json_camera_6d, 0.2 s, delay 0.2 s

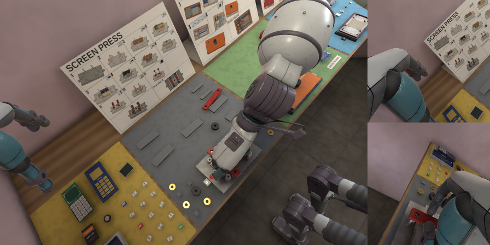R 131 133 580, 8 49 87, -77 58 -26, 7, tips 24 38 134, 28 74 136, 9 56 79. L -280 55 371, 10 47 88, 43 77 -47, 119, tips 21 14 152, 30 -130 154, 6 -130 154. Camera 648, -10 -47 -88
{"right": {"position": [0.131, 0.133, 0.580], "rotation": [0.631, 0.652, -0.421, -0.772, 0.581, -0.258], "gripper": 0.007, "thumb": [0.024, 0.038, 0.134], "index": [0.028, 0.074, 0.136], "middle": [0.009, 0.056, 0.079]}, "left": {"position": [-0.280, 0.055, 0.371], "rotation": [0.896, -0.425, 0.126, 0.432, 0.772, -0.466], "gripper": 0.119, "thumb": [0.021, 0.014, 0.152], "index": [0.030, -0.130, 0.154], "middle": [0.006, -0.130, 0.154]}}

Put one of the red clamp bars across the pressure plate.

{"right": {"position": [0.132, 0.135, 0.585], "rotation": [0.631, 0.651, -0.421, -0.772, 0.581, -0.259], "gripper": 0.000, "thumb": [0.025, 0.046, 0.130], "index": [0.029, 0.066, 0.132], "middle": [0.009, 0.056, 0.079]}, "left": {"position": [-0.280, 0.055, 0.371], "rotation": [0.896, -0.426, 0.126, 0.432, 0.772, -0.466], "gripper": 0.119, "thumb": [0.021, 0.013, 0.152], "index": [0.030, -0.130, 0.154], "middle": [0.006, -0.130, 0.154]}}
